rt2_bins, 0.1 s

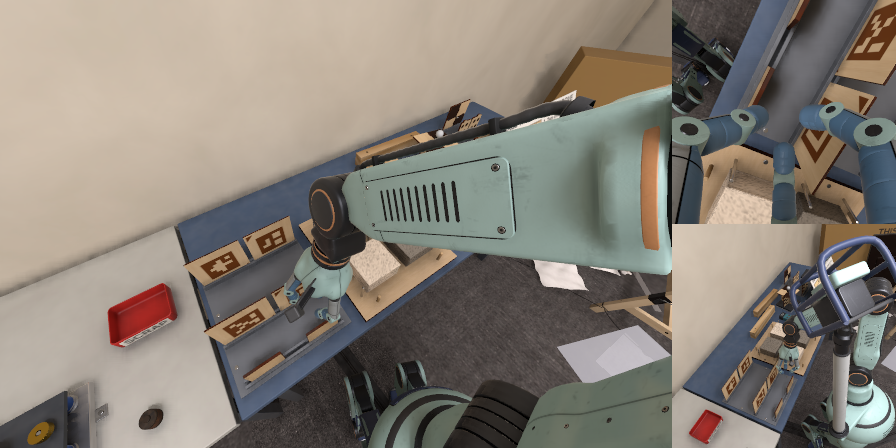R 220 204 164, -8 25 -97, 93 35 1, 28, tips 0 -22 146, 19 11 147, -19 11 147. Base. Head -12 53. Camera 49 195 627, 60 -12 -79, -20 -98 0

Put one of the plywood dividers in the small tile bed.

0 127 127 121 128 128 129 205 128 128 128 128 128 128 128 128 128 128 128 128 128 128
